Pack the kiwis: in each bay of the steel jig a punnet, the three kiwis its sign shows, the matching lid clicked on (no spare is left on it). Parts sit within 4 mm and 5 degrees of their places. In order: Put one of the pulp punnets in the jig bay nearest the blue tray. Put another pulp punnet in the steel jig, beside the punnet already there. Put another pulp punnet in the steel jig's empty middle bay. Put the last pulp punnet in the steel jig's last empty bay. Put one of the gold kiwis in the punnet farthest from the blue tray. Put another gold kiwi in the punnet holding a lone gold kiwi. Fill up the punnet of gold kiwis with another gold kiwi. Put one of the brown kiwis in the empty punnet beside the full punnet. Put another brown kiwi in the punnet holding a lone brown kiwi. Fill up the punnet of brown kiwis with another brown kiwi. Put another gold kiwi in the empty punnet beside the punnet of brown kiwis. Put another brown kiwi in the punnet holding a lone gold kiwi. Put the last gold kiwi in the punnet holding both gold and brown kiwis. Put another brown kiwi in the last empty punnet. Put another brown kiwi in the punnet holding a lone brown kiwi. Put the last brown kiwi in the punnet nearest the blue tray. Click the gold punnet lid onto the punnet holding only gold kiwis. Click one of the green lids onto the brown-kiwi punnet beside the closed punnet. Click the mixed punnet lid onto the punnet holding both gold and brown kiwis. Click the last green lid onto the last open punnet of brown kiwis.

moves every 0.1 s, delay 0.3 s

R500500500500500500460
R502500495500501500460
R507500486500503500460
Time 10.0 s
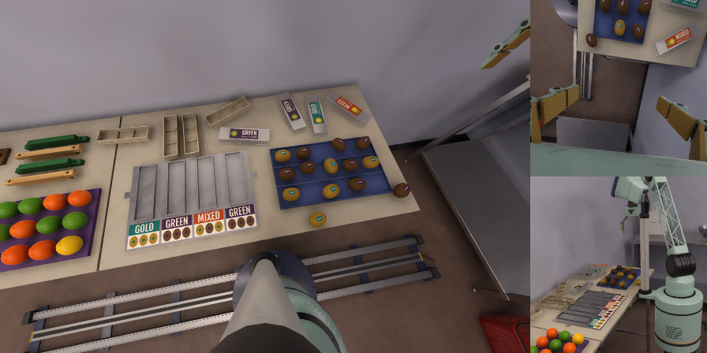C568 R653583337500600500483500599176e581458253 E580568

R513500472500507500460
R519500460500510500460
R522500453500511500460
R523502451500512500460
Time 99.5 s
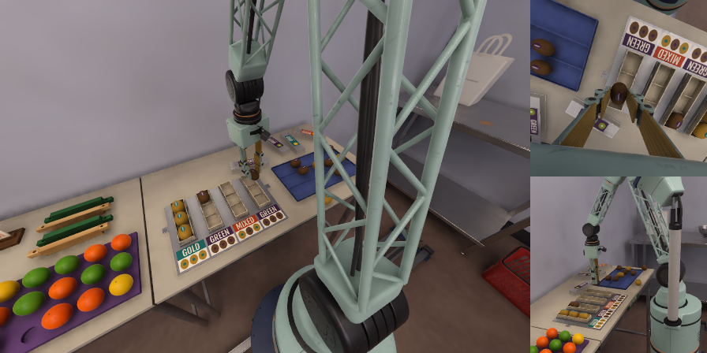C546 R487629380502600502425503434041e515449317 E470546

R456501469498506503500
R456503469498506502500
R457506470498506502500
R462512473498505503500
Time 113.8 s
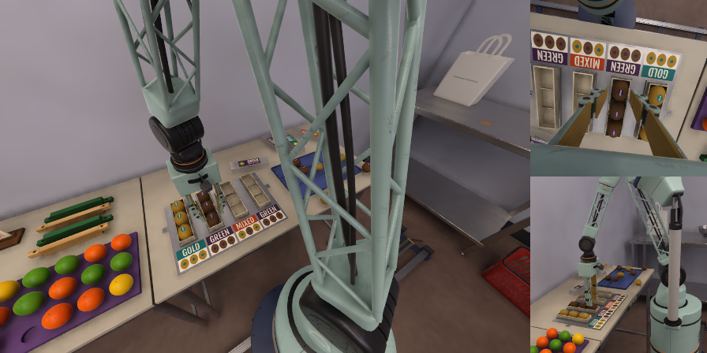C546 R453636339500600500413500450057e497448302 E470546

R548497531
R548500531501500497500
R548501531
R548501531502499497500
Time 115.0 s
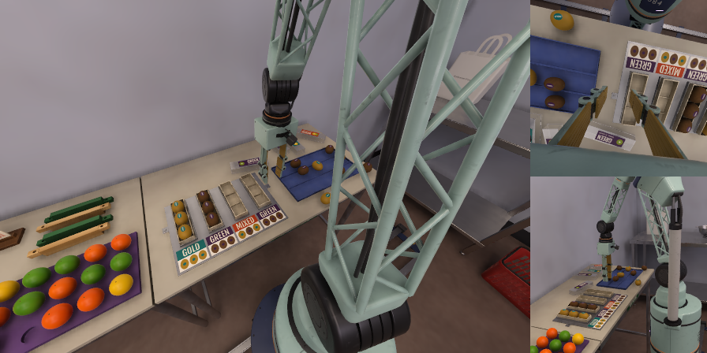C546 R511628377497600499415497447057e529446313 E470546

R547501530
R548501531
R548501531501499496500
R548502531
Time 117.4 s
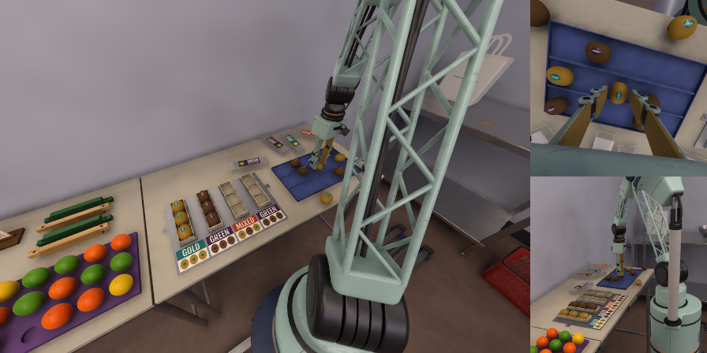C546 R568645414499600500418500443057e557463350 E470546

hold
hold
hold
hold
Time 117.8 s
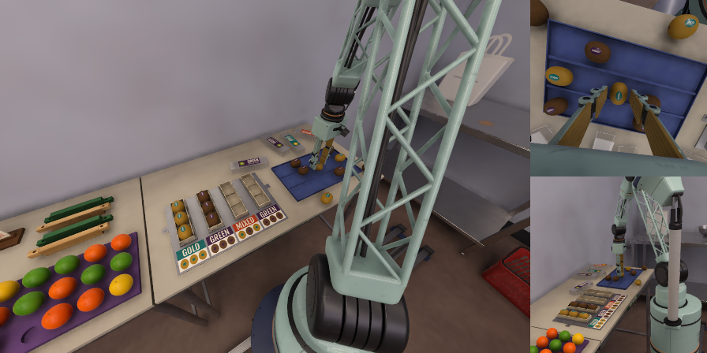C546 R568646414499600500418500443057e557463350 E470546

hold
hold
R500500500500500500497
R500500500500500500497
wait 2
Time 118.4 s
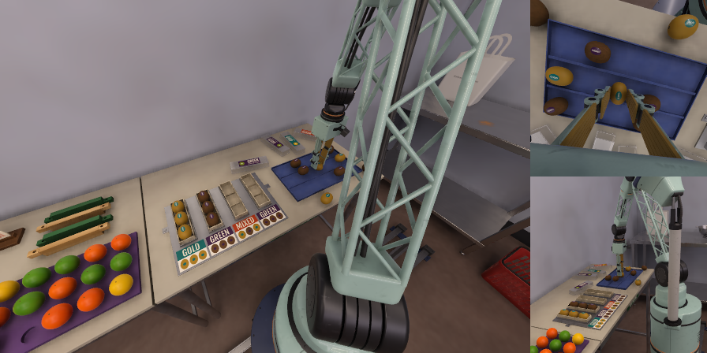C546 R568646414499600500418500443041e557463350 E470546

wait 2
R500491500
R499481500
R493469497
R484464495
R470471489500501499500
R458484486
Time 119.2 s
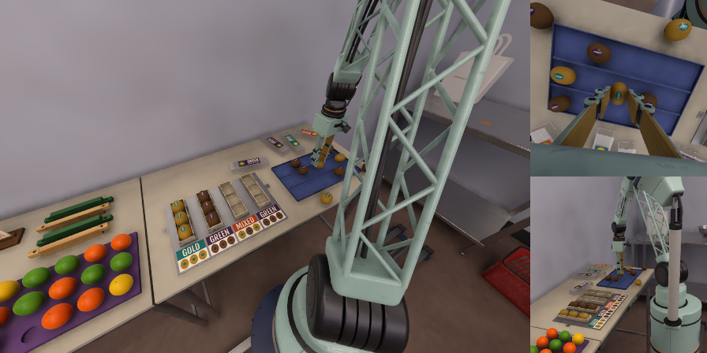C546 R568642414499600500418500443041e556461347 E470546

R451494484499501500500
R450498483499501501500
R450501483
R450501483499501502500
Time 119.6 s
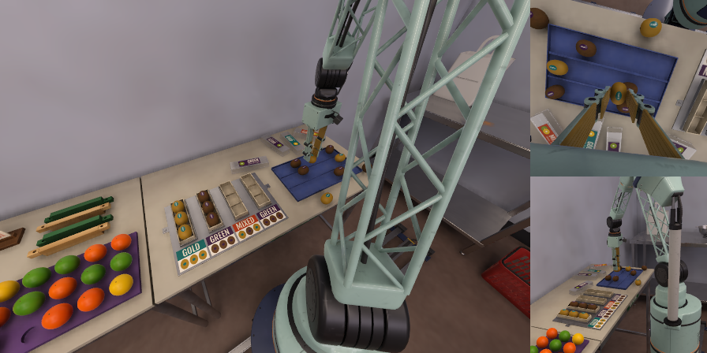C546 R556630410501600501417501444041e548454335 E470546

R450500483
R450501482499501502500
R450501482499501503500
R450501483499501503500
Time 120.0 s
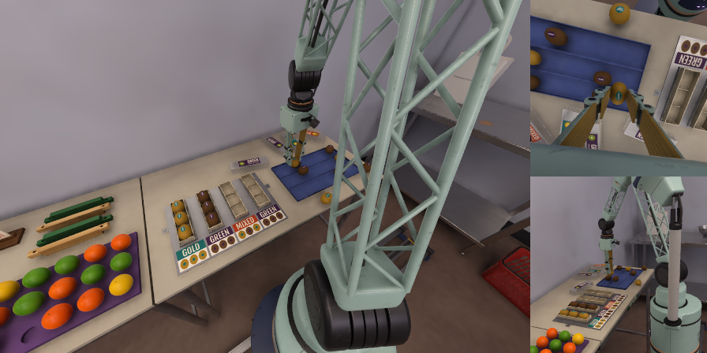C546 R531629402502600501416502446041e537451330 E470546

R451501483499501503500
R450501483499502503500
R449500482
R449500483499501502500
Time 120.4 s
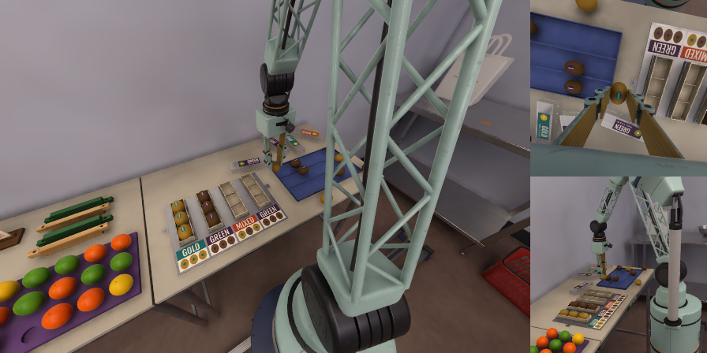C546 R509629394502600501415502447041e526450325 E470546

R450501483
R450502483499501503500
R450504483
R452507483499501503500
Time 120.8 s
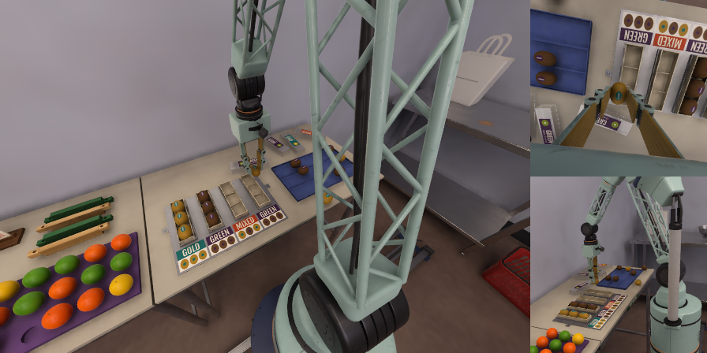C546 R490629388502600501414503449041e516450322 E470546

R458512485
R467516489
R480517494
R492514497
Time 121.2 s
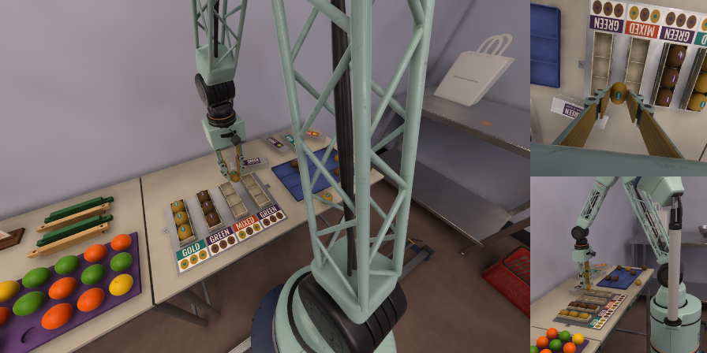C546 R466631380502600501413503451041e505452320 E470546

R498508499499501502500
R499504500
hold
hold
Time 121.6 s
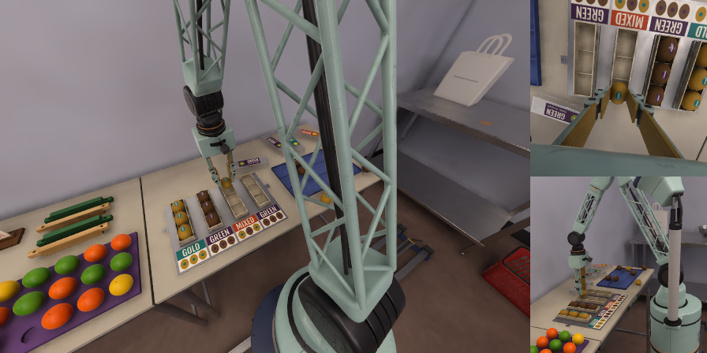C546 R459637377501600501413501451041e498455323 E470546

hold
R500505500500499501500
R500510500
R500513500
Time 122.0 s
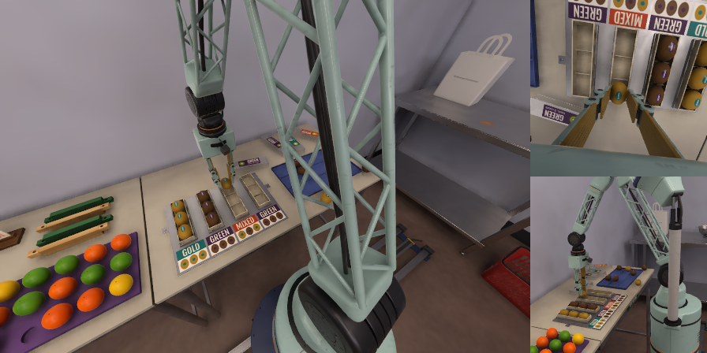C546 R459638377500600500413500451041e498455324 E470546

R500512499
R500509500
R500506500500500500516
hold
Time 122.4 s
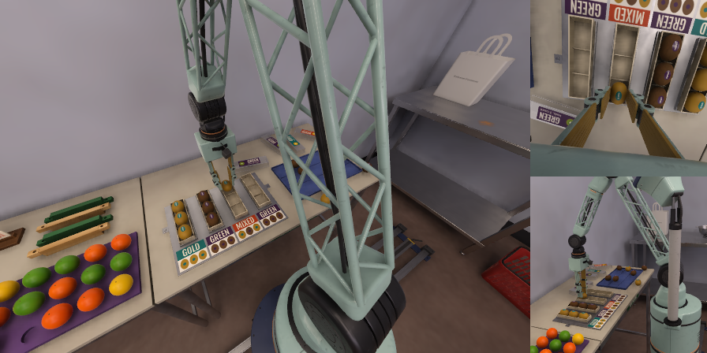C546 R459642377499600500413500451041e496457327 E470546

hold
hold
hold
hold
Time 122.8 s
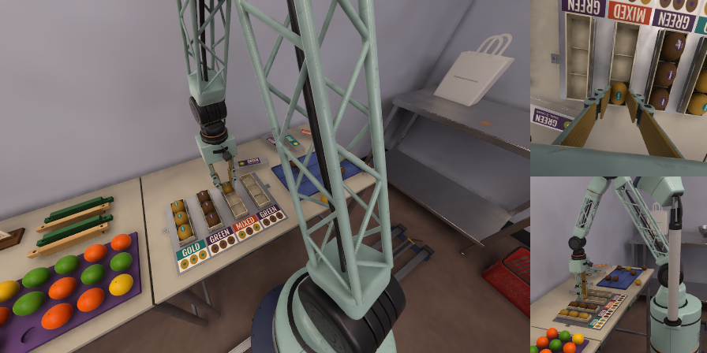C546 R459645377499600500413500451041e494458329 E470546

hold
hold
hold
hold
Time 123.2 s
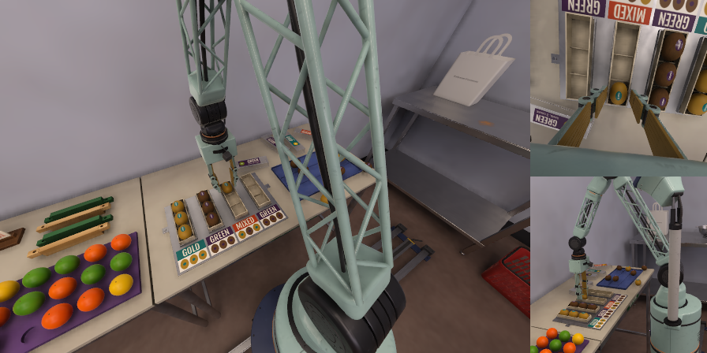C546 R459645377499600500413500451057e495458329 E470546

R500490500
R502479500500500499500
R513469502500504499500
R526467506500509500500
R540474508499513500500
R548485510499516500500
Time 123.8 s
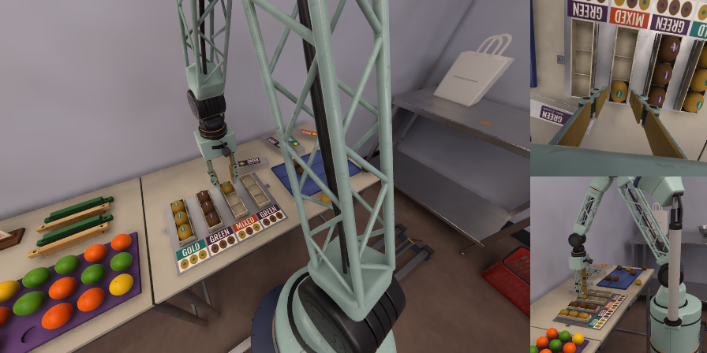C546 R460638377500600500413500451057e497456325 E470546

R553495512500518499500
R555497511500518498500
R553500511500518498500
R554501511500518498500
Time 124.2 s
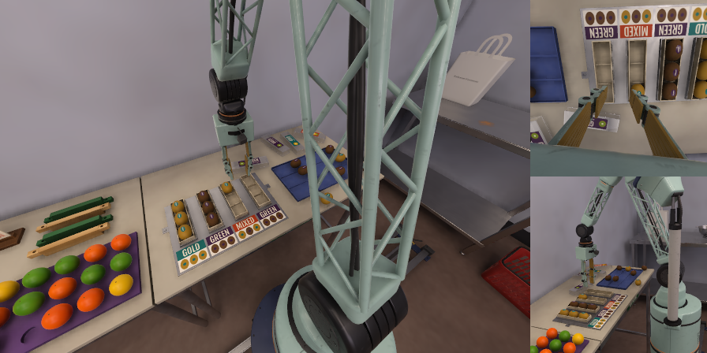C546 R478629381498600500404498471057e511450318 E470546

R555501511501518497500
R555500511500518497500
R554500511500518497500
R554501511500518497500
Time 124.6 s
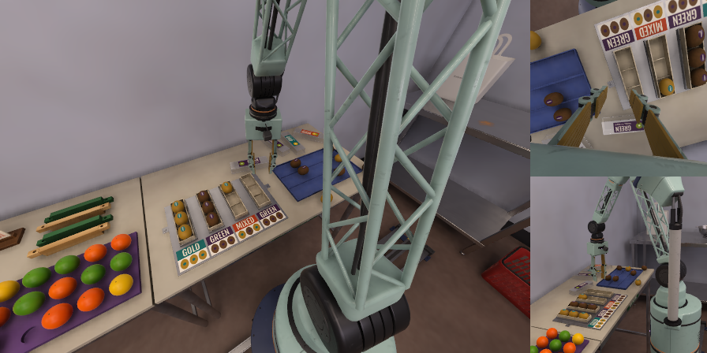C546 R498628385497600499400497494057e523448319 E470546

R554501511500518497500
R554501511501518496500
R554501511501518496500
R554501511500518497500
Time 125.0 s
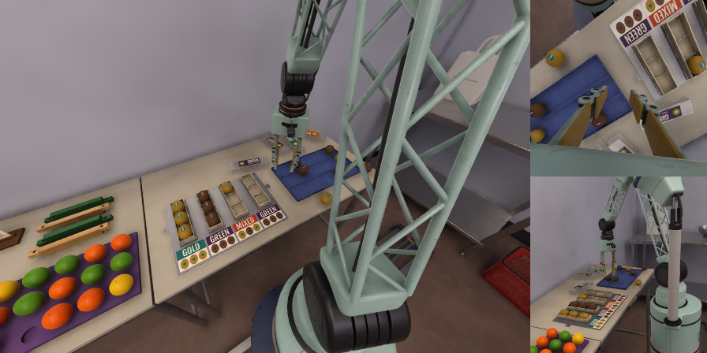C546 R522628390497600499402497522057e534448321 E470546

R555501511500518497500
R555501511500518497500
R555501511500518497500
R554501511500518497500
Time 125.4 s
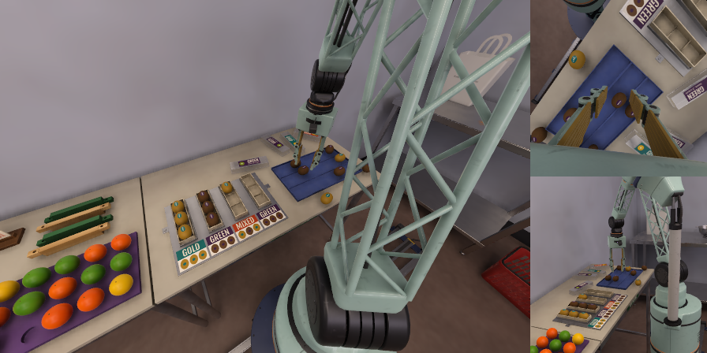C546 R549628395497600500414498550057e544449324 E470546

R554502512500518497500
R553504511500517497500
R548509510500515497500
R540513508500513497500
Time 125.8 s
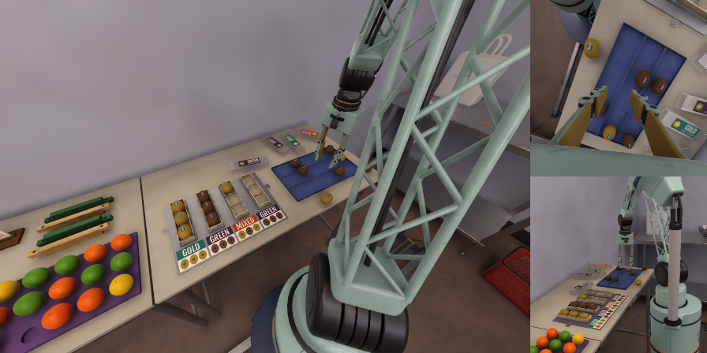C546 R573628400497600500430498572057e555451328 E470546

R526515506500509497500
R512513503500504497500
R503508501
R501505500
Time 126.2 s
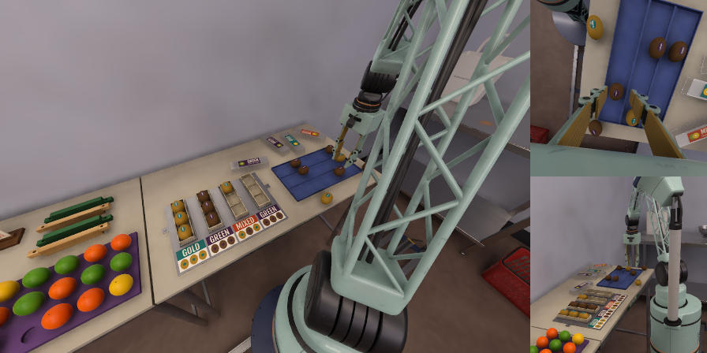C546 R592632404497600500448499585057e566455333 E470546

hold
hold
hold
R500506500500502500500
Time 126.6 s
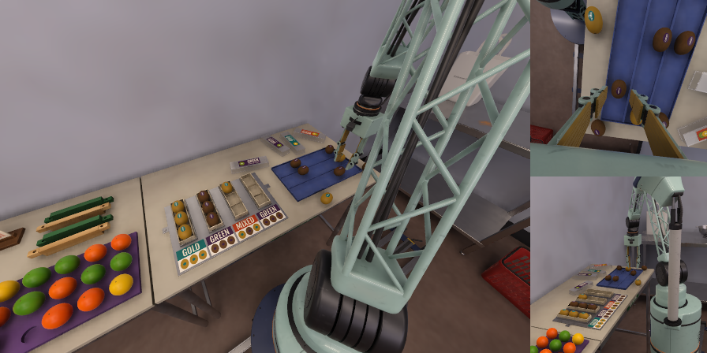C546 R593635404499600500449500586057e568457337 E470546

R499513500500503500500
R499520501
R500522500
R500518500
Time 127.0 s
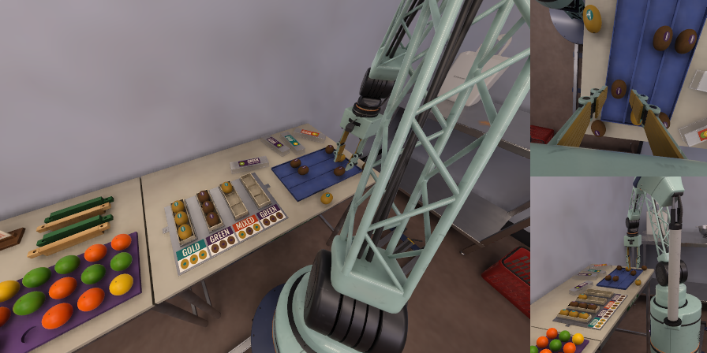C546 R593636404500600500450500587057e568458338 E470546

R500511500
R500504500
hold
R500500500
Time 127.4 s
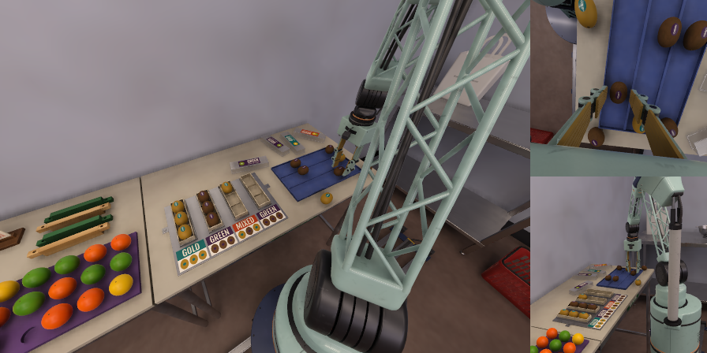C546 R593645404500600500451500587057e570462344 E470546

R500500500500501500482
hold
hold
hold
hold
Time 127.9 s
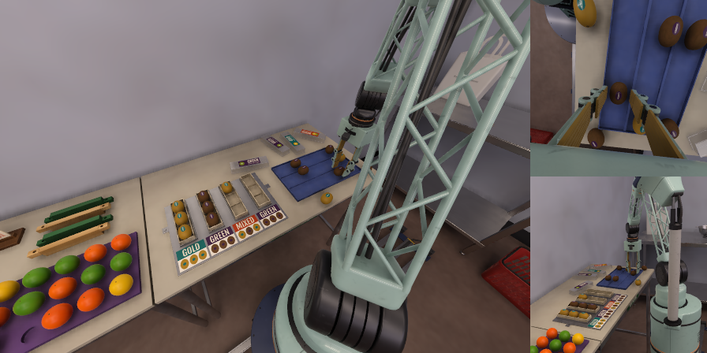C546 R593646404500600500452500588057e571462345 E470546

hold
R500500500500500500496
hold
hold
R500490500
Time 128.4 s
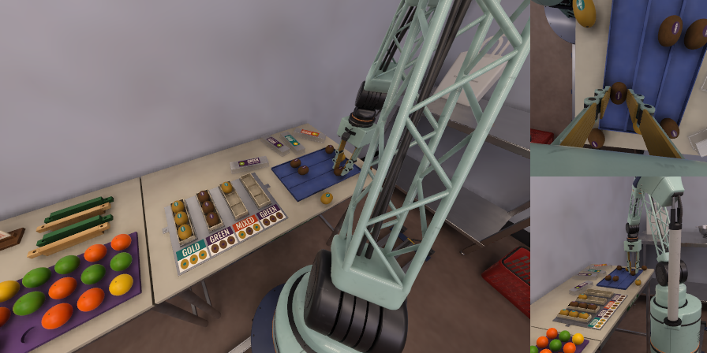C546 R593646404500600500452500588041e571462345 E470546

R498478499500499500500
R490467497500496500500
R480464494500493500500
R466473488500488500500
R455486485499484500500
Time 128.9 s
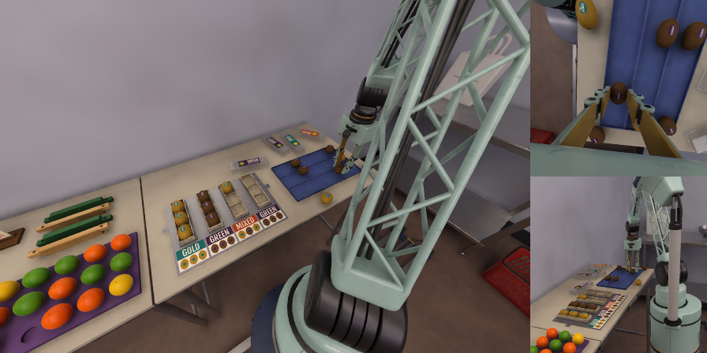C546 R593641404500600500452500588041e569460341 E470546

R449496484499482501500
R448498483499481502500
R448500483499481502500
R449501483499482502500
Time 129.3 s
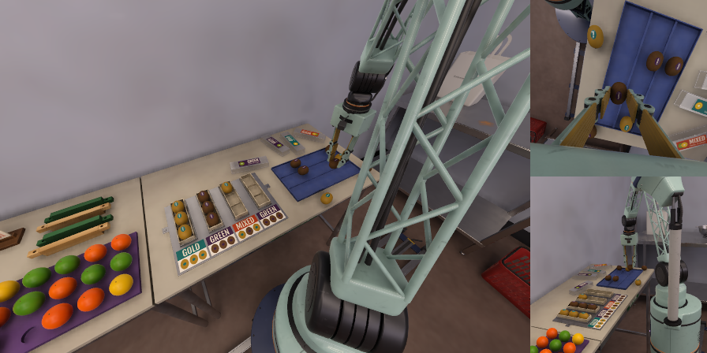C546 R579630400502600501437500578041e558452329 E470546

R449501483499482503500
R448500483499482503500
R448500483499482503500
R449500483498481503500
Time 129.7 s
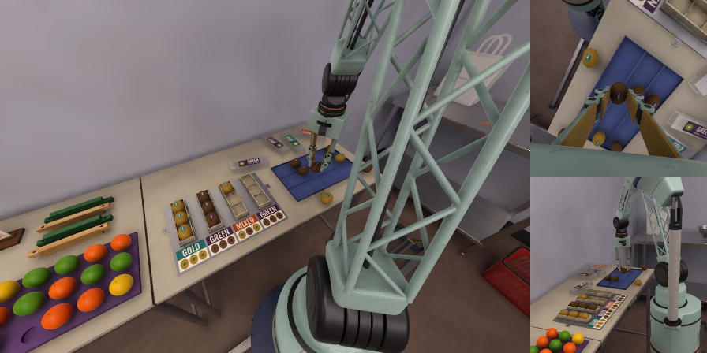C546 R557629392503600501418502557041e547449323 E470546

R449501483498481503500
R448501483499482503500
R448501483499482503500
R448501483499482503500
